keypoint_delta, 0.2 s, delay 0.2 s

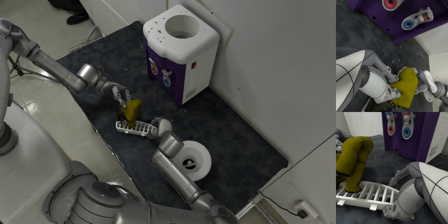R -65 1059 548, -54 82 18, 31 0 95, 40, tips 14 21 134, 25 79 136, 7 77 135, -11 72 131. L -169 982 633, 51 15 -85, -65 -58 -49, 7, tips 15 -30 136, 25 -52 135, 7 -56 138, -11 -49 130. Base. Camera 1088, 1 85 52, 100 -1 0

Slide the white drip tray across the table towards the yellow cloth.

R500500499504499515495499487t501519496i499489498m500495498r500497499 L495499478505505503496496496t505463487i495516493m499513493r500501499 B500500500
